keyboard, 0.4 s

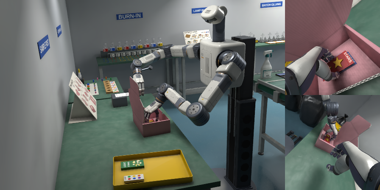R -48 602 1874, 2 98 -18, 10 -18 -98, 36, tips 15 22 124, 21 72 125, 4 72 125, -12 73 122, -27 75 109. L 6 709 1622, 0 100 1, 96 0 26, 51, tips 15 -13 124, 21 -79 125, 4 -79 125, -12 -79 121, -28 -76 109. Base. Camera 1544, -2 31 95, 100 7 0

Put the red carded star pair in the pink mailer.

R> x1 L> f2 s1 x15 thumb 0 7 2 index 0 -4 1 middle 0 -3 1 ring 1 -1 0
